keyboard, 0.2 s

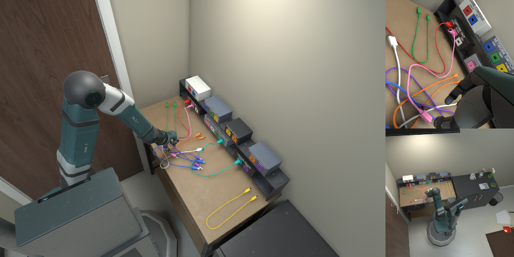R -82 890 629, 12 99 -8, 56 0 83, 15, tips 15 25 124, 16 66 125, 7 44 74. Base. Camera 977, 2 76 65, 100 -3 0

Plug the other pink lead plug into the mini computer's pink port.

> d1 f5 s1 x9 thumb 1 3 -1 index 1 -4 -1 middle 0 0 -1
